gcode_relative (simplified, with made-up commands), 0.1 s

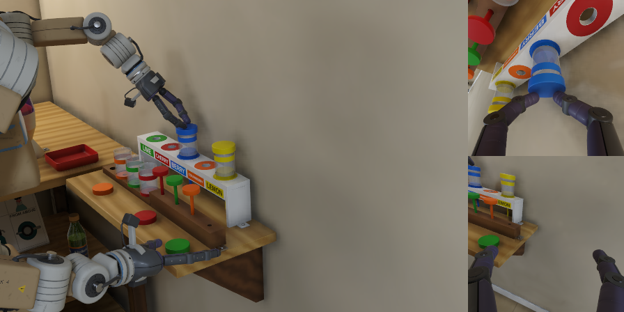R 328 -197 113, 94 26 -21, 29 -94 16, 126, tips 0 -74 146, 0 74 147. L 588 230 198, 46 -45 -76, 71 71 1, 18, tips 0 18 146, 0 -17 146. Base. Camera -221 -1208 741, 52 78 -36, 82 -57 -4

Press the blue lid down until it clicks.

T2 G91 G1 X0.0 Y0.0 Z0.0 A0.0 B0.0 C0.0 S6.4
T2 M100 (thumb) 0.0 -4.6 -1.8
T2 M100 (index) 0.0 7.5 -3.0
